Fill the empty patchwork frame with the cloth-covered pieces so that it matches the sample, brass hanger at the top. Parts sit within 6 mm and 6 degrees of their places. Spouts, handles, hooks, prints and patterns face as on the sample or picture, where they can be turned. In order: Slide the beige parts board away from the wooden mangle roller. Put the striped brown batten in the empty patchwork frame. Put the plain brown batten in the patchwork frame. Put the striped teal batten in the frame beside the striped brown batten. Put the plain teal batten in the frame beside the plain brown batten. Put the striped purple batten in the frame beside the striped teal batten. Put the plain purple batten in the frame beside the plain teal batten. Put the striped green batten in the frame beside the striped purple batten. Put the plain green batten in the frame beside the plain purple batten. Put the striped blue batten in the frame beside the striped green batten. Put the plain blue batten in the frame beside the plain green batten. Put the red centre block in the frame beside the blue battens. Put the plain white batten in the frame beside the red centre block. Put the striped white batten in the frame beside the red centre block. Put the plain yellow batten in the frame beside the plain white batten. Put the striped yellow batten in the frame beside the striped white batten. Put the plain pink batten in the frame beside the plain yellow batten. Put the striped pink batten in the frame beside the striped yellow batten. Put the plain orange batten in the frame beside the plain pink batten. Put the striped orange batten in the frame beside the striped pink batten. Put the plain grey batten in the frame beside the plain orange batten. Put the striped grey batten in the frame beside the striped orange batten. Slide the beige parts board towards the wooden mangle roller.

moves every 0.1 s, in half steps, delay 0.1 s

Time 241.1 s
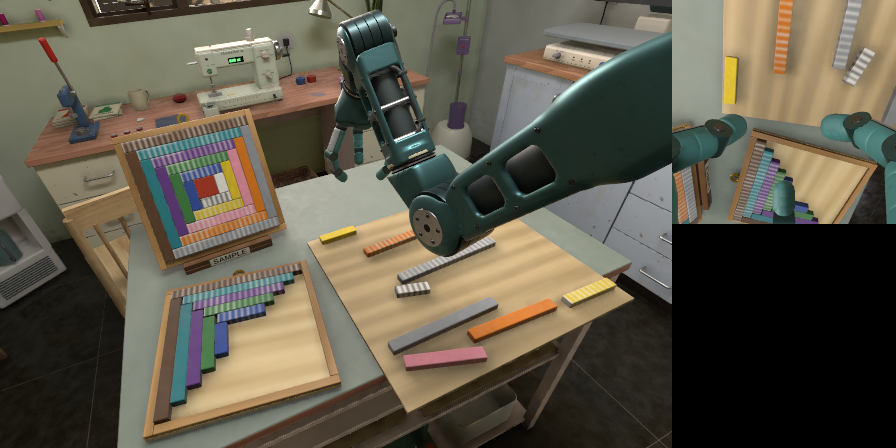C538 R508585405498600499502499400064t500459652i535520653m465520652e534573348

R593496570502530497500
R593496570501528498500
R592498569501526498500
R593498570501526498500
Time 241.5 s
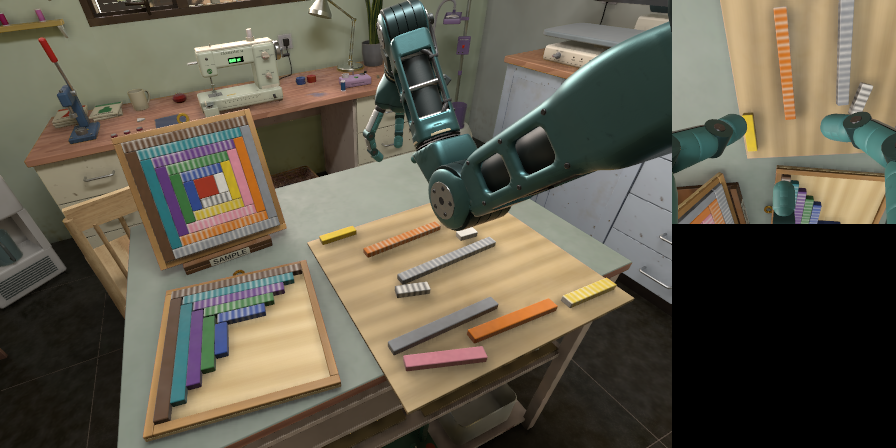C538 R530584421499600499479499402064t500459652i535520653m465520652e544569358

R594500569501526498500
R593498570501524498500
R593498570501522498500
R593498570503522499500
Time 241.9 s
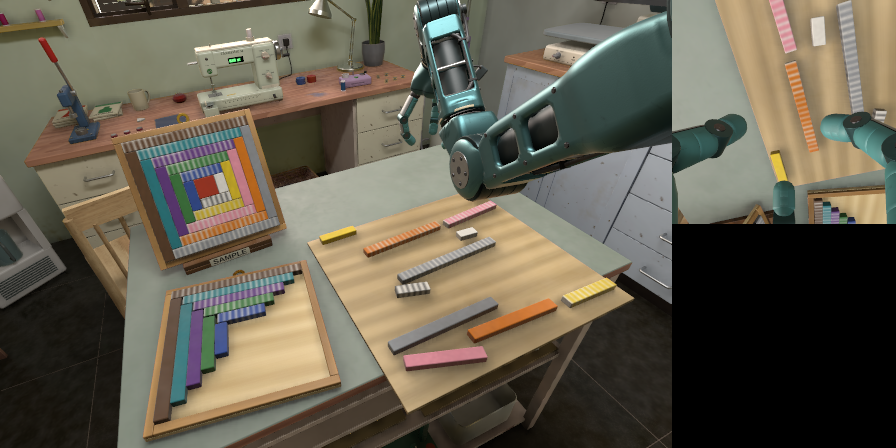C538 R549584435500600499462499408064t500459652i535520653m465520652e552562367

R594500569503522499500
R592500569503520499500
R593500570501520498500
R588498567501518498500
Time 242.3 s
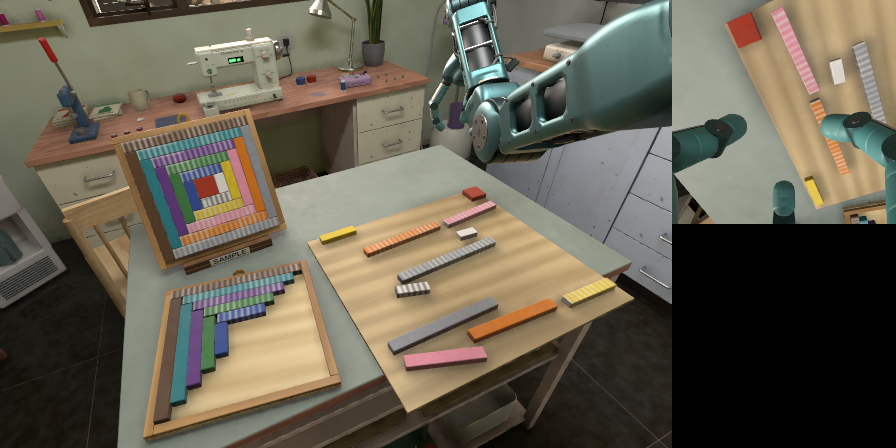C538 R566584448500600500450500413064t500459652i535520653m465520652e559555373

R582498562503516499500
R568498551503512499500
R550500538503508499500
R528498523
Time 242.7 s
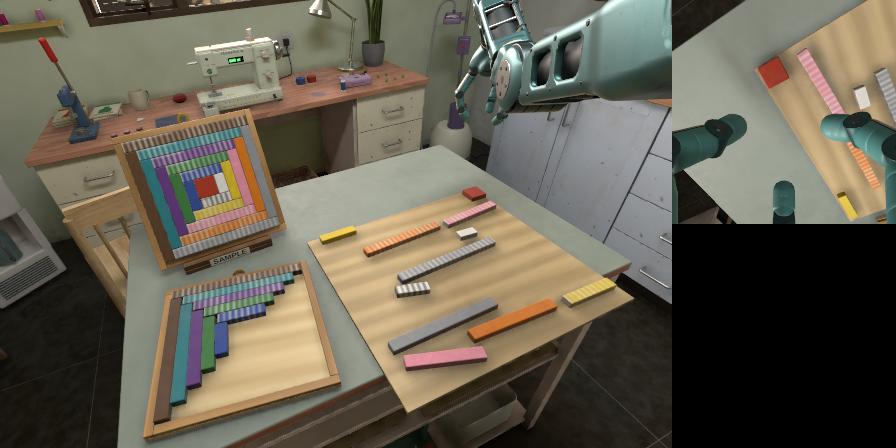C538 R583584460500600500440500420064t500459652i535520653m465520652e568540382

R510500510500502500500
hold
hold
hold
